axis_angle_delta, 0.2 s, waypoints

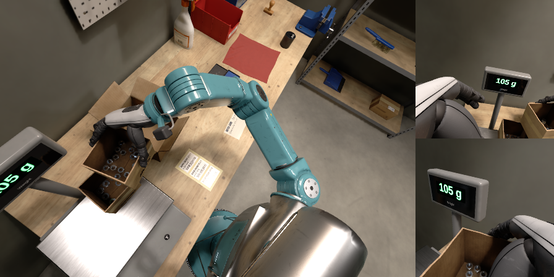R 540 -22 1227, -10 57 -82, 98 18 0, 96, tips 15 -13 122, 21 108 123, 4 103 125. L 389 210 1355, 22 -72 -66, -94 -34 7, 96, tips 15 12 123, 21 -106 124, 4 -106 125. Camera 348 25 1678, 9 -40 -91, -84 -53 15

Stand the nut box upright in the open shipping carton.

right position: 2.5 -4.6 -1.2; rotation: -0.36 0.24 -0.90 1.0; gripper: 8.9; thumb: -0.1 0.5 0.1; index: -0.1 -0.9 0.3; middle: 0.1 -0.7 0.0
left position: 0.0 0.0 0.0
